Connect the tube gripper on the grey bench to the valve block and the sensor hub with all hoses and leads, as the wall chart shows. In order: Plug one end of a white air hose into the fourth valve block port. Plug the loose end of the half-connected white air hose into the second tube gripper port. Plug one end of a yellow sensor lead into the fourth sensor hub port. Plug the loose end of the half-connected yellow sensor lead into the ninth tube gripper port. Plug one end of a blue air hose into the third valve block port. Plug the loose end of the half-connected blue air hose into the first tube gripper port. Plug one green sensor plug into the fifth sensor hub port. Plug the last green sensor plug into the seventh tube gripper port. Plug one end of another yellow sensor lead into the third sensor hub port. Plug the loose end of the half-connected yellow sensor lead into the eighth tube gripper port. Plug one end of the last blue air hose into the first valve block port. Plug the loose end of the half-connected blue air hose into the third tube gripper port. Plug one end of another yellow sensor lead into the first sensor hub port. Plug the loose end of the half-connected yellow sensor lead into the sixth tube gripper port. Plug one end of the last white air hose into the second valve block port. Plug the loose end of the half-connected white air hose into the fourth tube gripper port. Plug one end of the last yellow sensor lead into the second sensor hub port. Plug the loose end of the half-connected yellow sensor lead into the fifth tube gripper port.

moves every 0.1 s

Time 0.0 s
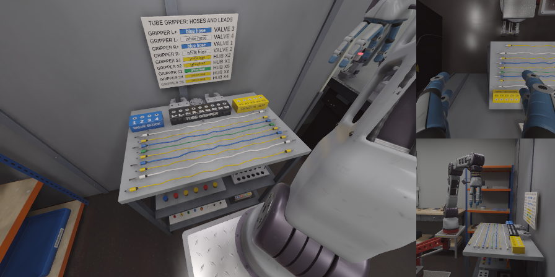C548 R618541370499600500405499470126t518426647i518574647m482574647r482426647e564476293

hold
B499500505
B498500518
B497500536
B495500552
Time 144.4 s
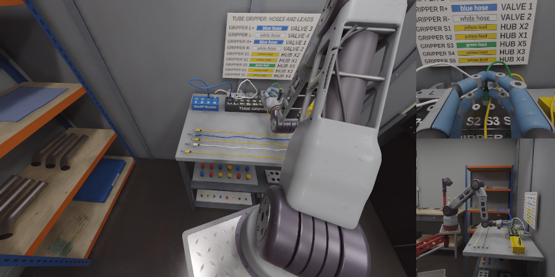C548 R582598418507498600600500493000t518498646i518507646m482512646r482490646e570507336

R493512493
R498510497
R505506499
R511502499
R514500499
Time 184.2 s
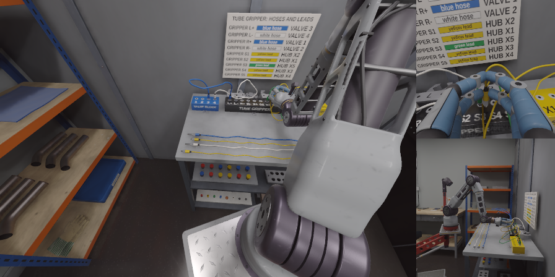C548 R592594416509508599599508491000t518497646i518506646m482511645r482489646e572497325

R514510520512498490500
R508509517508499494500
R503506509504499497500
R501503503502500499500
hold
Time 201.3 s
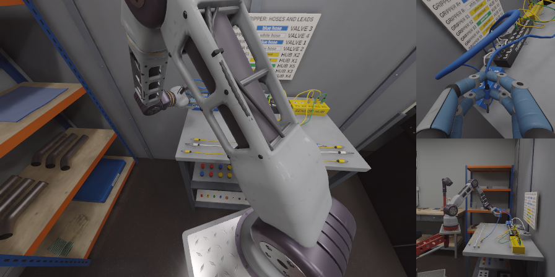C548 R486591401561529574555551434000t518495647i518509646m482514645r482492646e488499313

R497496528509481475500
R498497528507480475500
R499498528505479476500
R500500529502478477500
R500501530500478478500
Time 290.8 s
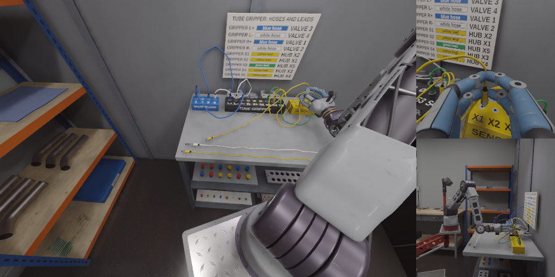C548 R626594412490495599599488509000t519496646i518505646m482509645r482487645e603512318

R495506524498517514500
R497506520498512509500
R498506516499508505500
R499504510500504503500
hold
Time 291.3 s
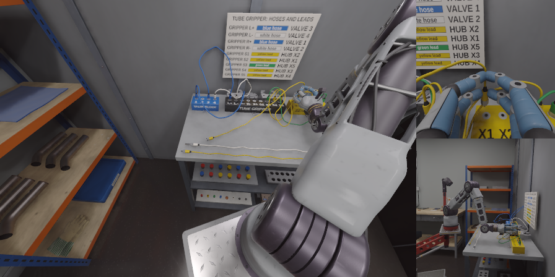C548 R626596420506497600600500494000t519496646i518505646m482509645r482487645e596513326

hold
hold
hold
hold
R500500499
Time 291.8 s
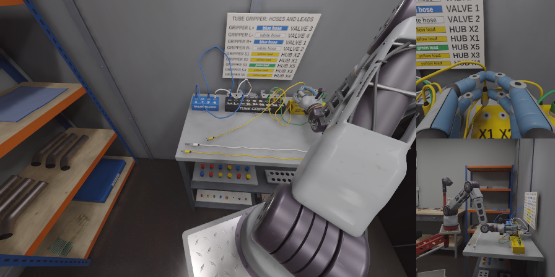C548 R626596420506497600600500494000t519496645i518505646m482509645r482487645e596513326

hold
hold
hold
hold
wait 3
R500502500500500497500
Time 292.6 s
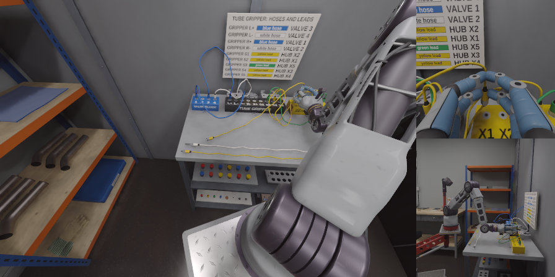C548 R626596420506497600600500494000t519496645i518506646m482509645r482487645e596513326

R501505501500500494500
R501510501
R500513500
R500512500
R500509500
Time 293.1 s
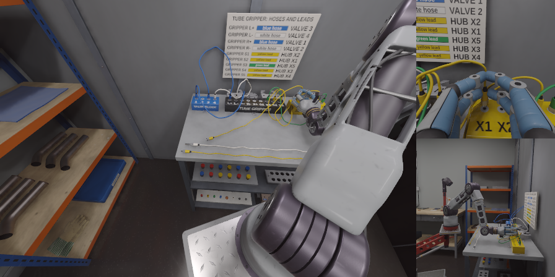C548 R626602420506496600600495494000t519496645i518506646m482509645r482487645e597517328

R500508500
R500508500
R500510500
R500511500
R500513500
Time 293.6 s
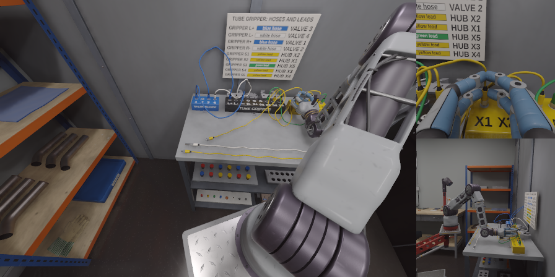C548 R626604420506496600600495494000t519496645i518506646m482509645r482487645e599520329

R499513500
R499510500
hold
R500510500
hold
R500509500
R499506500
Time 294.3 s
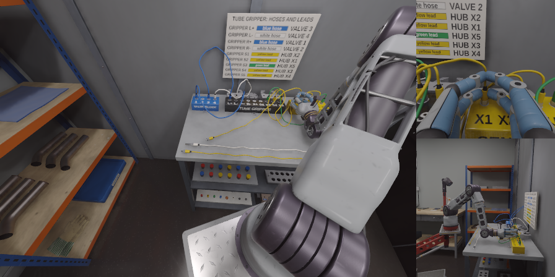C548 R626605420506495600600495494000t519496645i518506646m482509645r482487645e599521330

R499502500
R500499500
R500497501
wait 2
R500498500
hold
Ri500462471m500461473
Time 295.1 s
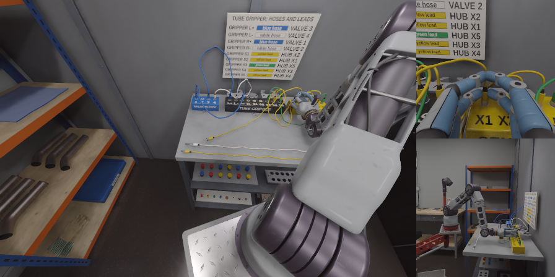C548 R626604420506497600600495494000t519496645i518506646m482509645r482487645e598519329

R500499500t500517489i500473482m500472483r500529484
R500500499t500496498i500498496m500495497r500507497
Rt500481501i500517501m500513501r500490501
R500500499t500479501i500521501m500516501r500488501
R500500498t500483502i500519503m500517502r500487502
R499501495t500494501i500509501m500508501r500489501
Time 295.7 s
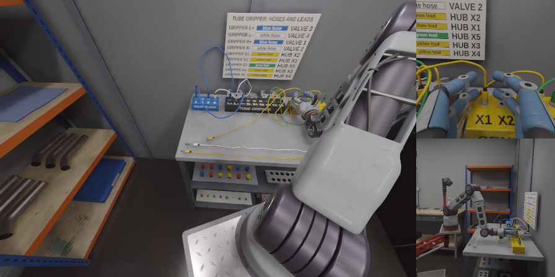C548 R626604419506496600600495494031t518476646i518522646m482523646r482477646e599519329

R498500486498501501500m500502500r500497500
R497499476496502504500t500501500r500501500
R495495467495500510500m500499500
R493492462494497518500
R489489463492493527500
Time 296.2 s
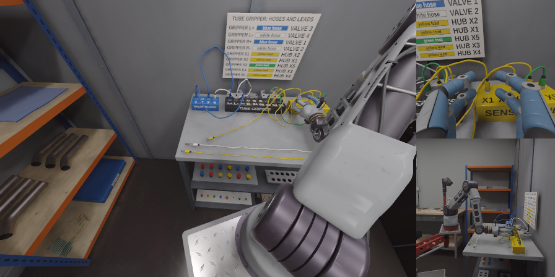C548 R624603406506504600599508494034t518475647i518525647m482525647r482475647e599511321

R485489467490490534500
R480488472487488536500
R476488476485487536500
R472489479481487535500
R468490480477488533500
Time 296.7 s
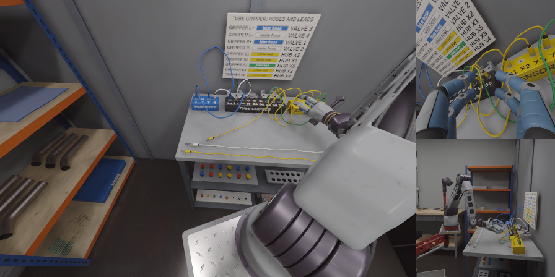C548 R612597392479522595577564502034t518475647i518525647m482525647r482475647e595497306

R463489481473489530500
R458490482469490526500
R453491483465492521500
R447493484462493516500
R441494484461495510500
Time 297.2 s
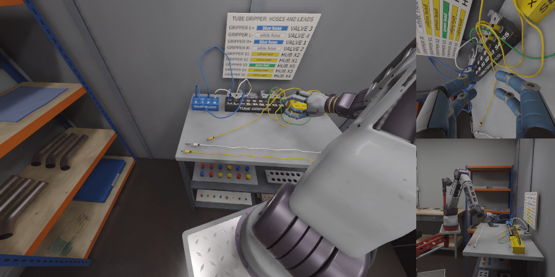C548 R589593382450553569545584468034t518475647i518525647m482525647r482475647e580484299

R437495484460497504500
R434496485462499497500
R433500486465501491500
R431502486470501486500
R430504486476501484500
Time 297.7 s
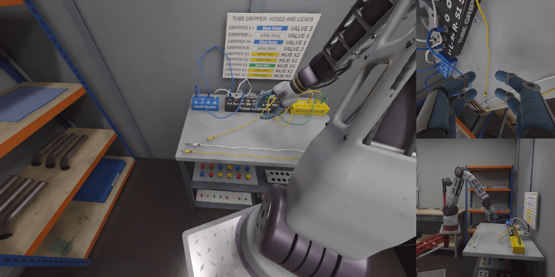C548 R555594372455586523548545425034t518475647i518525647m482525647r482475647e555475294

R430507486482501482500
R431511487486502481500
R431515488491502480500
R434520489495501481500
R443524490498502484500
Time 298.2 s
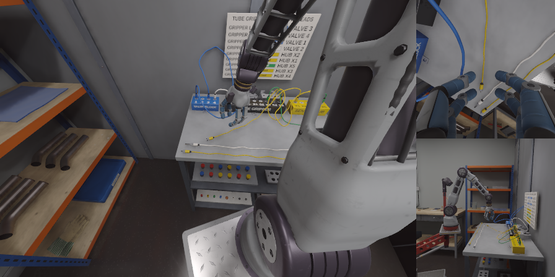C548 R521600365488599503556509418034t518475647i518525647m482525647r482475647e536474294

R455527494500503487500
R472526498500502491500
R485523501499501495500
R495514501
R498505501499501500500
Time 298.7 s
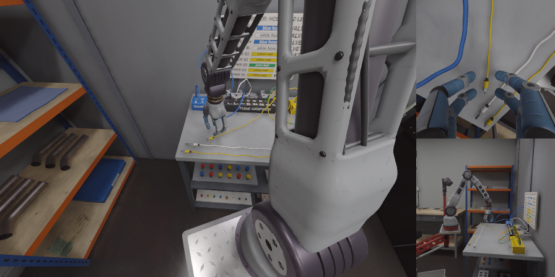C548 R508612364504600502555500416034t518475647i518525647m482525647r482475647e526478303

hold
hold
R501509498t500502500i500498500m500498500r500502500
R501519498t500505500i500495500m500495500r500505500
R500524498500500501500t500505500m500495500r500505500
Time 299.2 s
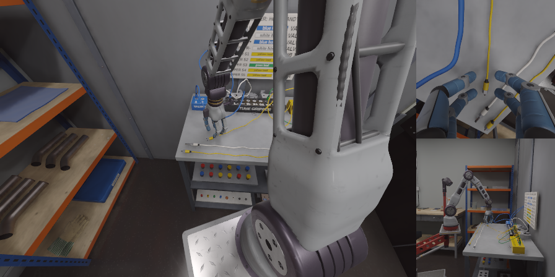C548 R508616363503600501554499416030t518477647i518523647m482523647r482477647e525480305

R500522499t500504500i500495500m500495500r500505500
R500519499t500507498i500490497m500489497r500511497
R500515500t500501500i500499500m500499500r500501500
R500510500i500501500m500501500r500499500
R500507500
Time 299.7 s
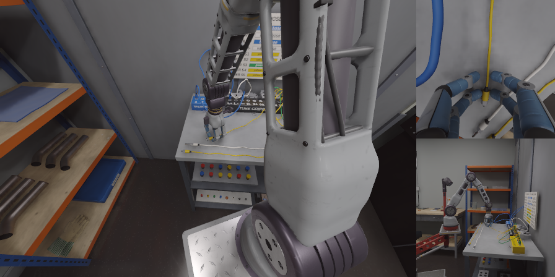C548 R508624363502600502554500416019t518482646i518517646m482515645r482485645e523483311

R500507500m500504502r500496502
Ri500502501m500505502r500495502
Rt500498501m500505503r500494503
Ri500502502m500506503r500493503
Rt500500501i500501502m500504503r500496503
Rt500504501i500497501m500500502r500501502
Rm500499502
Rt500505500i500496500m500498501r500503501
Rt500506500i500495500m500497501r500503501
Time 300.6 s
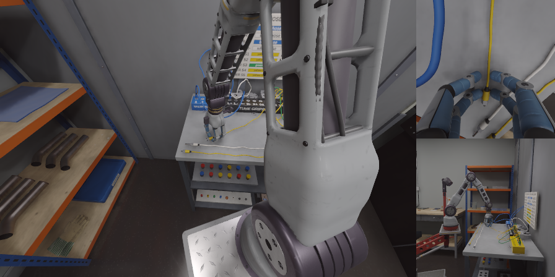C548 R508624363502600502554500416013t518486647i518515647m482516646r482486646e523483311

Rt500506500i500495500r500504501
Rt500506500i500495500m500497501
Rt500506499i500495500m500501500r500499500
Rt500506500i500495500
Rt500506500i500494500
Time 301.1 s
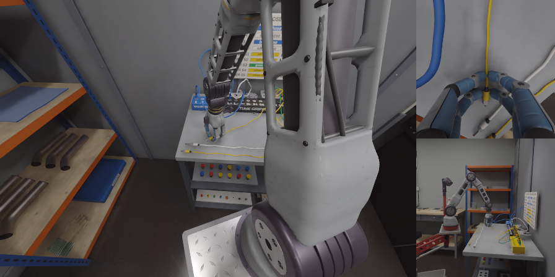C548 R508624363501600502554501416001t518493647i518511647m482515646r482487646e523483311

Rm500502501
R501509498t500508496i500489495m500492497r500509497
Rt500520488i500472484m500474488r500526487
Rt500530480i500459472m500461477r500538476
Rt500532478i500457469m500460474r500539473
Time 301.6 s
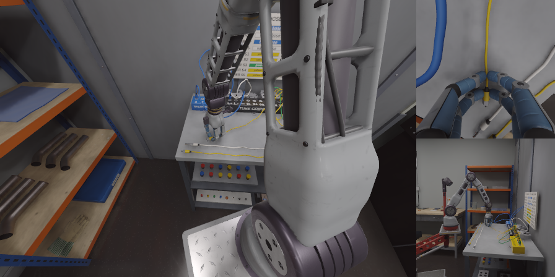C548 R508624364503600503554501416000t518495647i518510646m482513645r482490645e523483311

hold
Rt500528480i500461471m500462475
Rt500528481
Rr500538474
R501506498i500461471
R501499498
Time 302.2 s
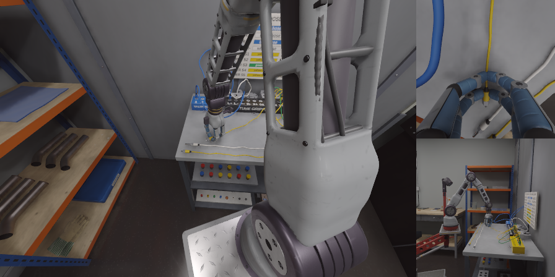C548 R508624363502600502554501416000t518498646i518507646m482512644r482490645e523483311

R501491499
R504480501504500501500
R509471505509499502500r500538474
R519467510516495503500
R526468516522492503500
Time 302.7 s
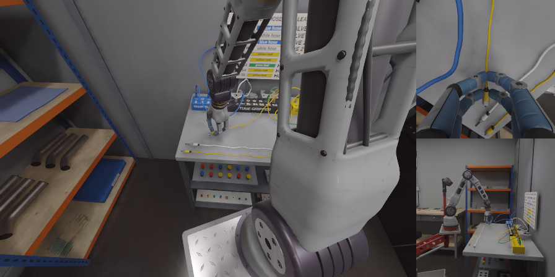C548 R512614365499599514556512418000t518498646i518507646m482512645r482490645e528477300

R534472519525490502500
R536476523526489500500
R539480525527489496500
R541482527527490493500
R542485528526490491500
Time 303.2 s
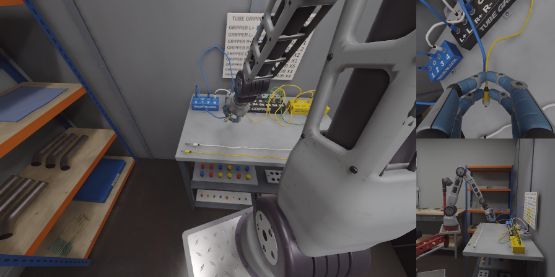C548 R530601379495583556570543443000t518498646i518507645m482512645r482490645e538472289

R544487530525491489500
R543489531524492486500
R543492532523493484500
R542493532523494483500
R541496533523494483500
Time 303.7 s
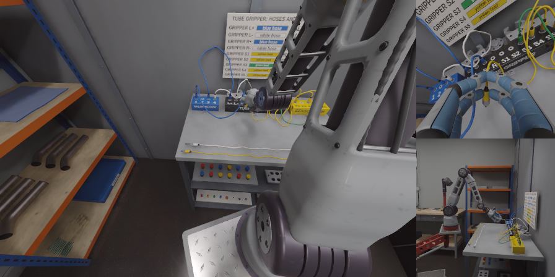C548 R552595395501554584587541473000t518498646i518507645m482512645r482490645e546476300

R539497533522495482500
R537500534522497481500
R534502534522498480500
R532505533521498480500
R526507530519499482500
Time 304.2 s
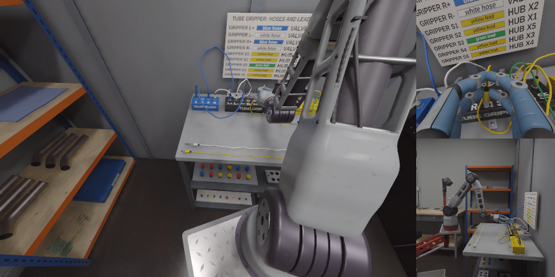C548 R571593413507518598598515491000t518498646i518507645m482512645r482490645e559492324

R519509527517499486500
R511510523512499490500
R508509517508500494500
R503505510504500497500
hold
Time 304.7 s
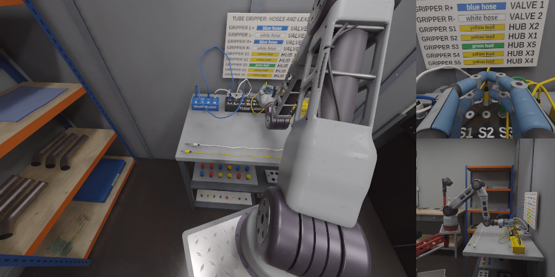C548 R577597423507498600600500493000t518498646i518507645m482512645r482490645e565507337

R500500500
hold
hold
hold
hold
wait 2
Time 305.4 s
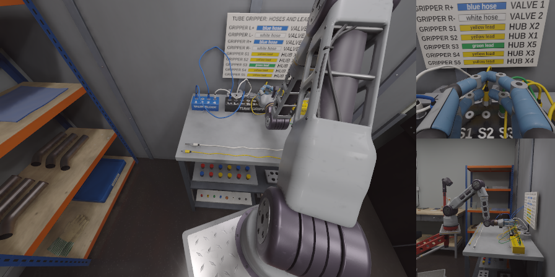C548 R577597423507498600600500493000t518498646i518507645m482512645r482490645e565507337

R499502500502500498500
R498506500504500496500
R498510500503500496500
R499512500
R500510500
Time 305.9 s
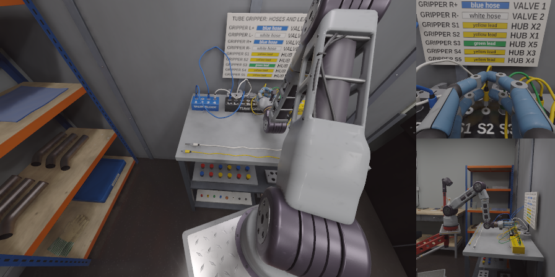C548 R576601423506494600600496493000t518498646i518507645m482512645r482490645e566511341

R500509500
R500507500
R500508500
R500509500
R500511500
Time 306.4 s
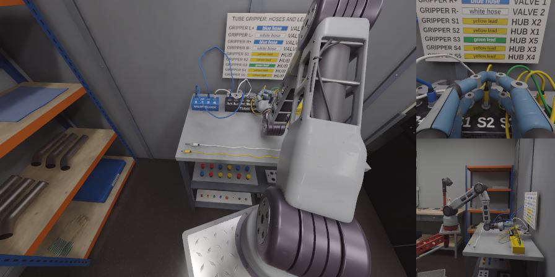C548 R576604423506493600600496493000t518498646i518507645m482512645r482490645e567515343

R500513500
R500513500
R500510500
hold
hold
R500506500
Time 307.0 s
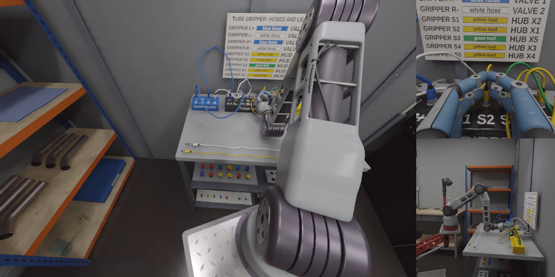C548 R576605423506492599600496493000t518498646i518507645m482512645r482490645e567517345

R500503500
R500500500
R500498500
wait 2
R500500500t500527481i500461472m500462476r500538475
Rt500517488i500472482m500472485r500528484
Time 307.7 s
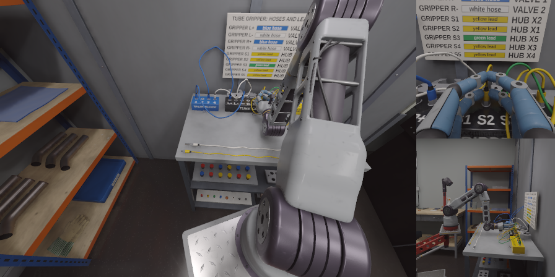C548 R576604423506494600600496493000t518498646i518507646m482512645r482490645e567515343

R500501499t500495498i500497496m500494497r500505497
Rt500480501i500516501m500511502r500488502
R500500498t500480502i500520502m500513502r500485502
R499500495t500484502i500518503m500514502r500484502
R499499486498501501500i500508501r500492500
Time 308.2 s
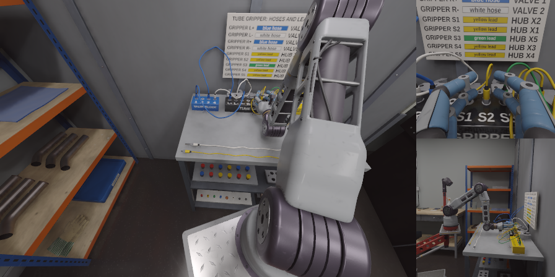C548 R576605421507494600600496493031t518476647i518524647m482524647r482475647e567515343

R498497478495501500500m500507500r500498500
R496493472491501492500m500501500
R493492472488500482500m500498500
R491490474485499472500
R489489478483497466500
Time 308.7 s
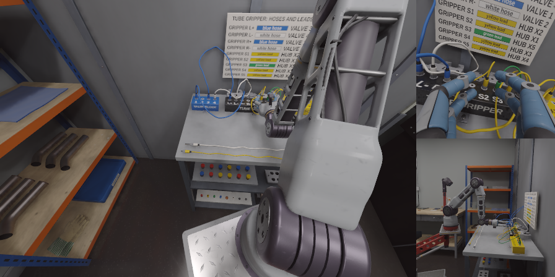C548 R573601408508512599594467496033t518475647i518524647m482526647r482475647e564502333

R486488481483494464500
R485490483484492464500
R483491484484490463500
R482491485485488463500
R481491486486486464500
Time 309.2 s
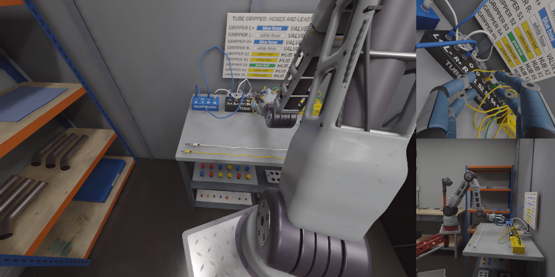C548 R565597399507534594553419525033t518475647i518524647m482525647r482475647e555486316

R479492487486484465500
R478493486486482466500
R477494486487480466500
R476495486488479467500
R475495486488478468500
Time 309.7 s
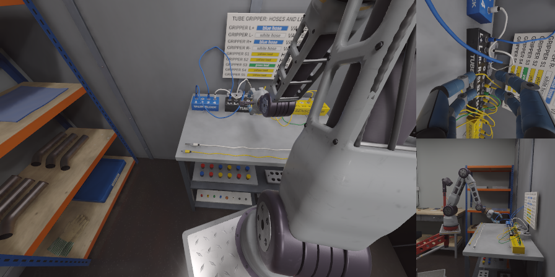C548 R553594392502552585487415552033t518475647i518524647m482525647r482475647e547476300

R474496486488476468500
R473497486488475469500
R472498486489473470500
R471498486489472472500
R471499485490471473500
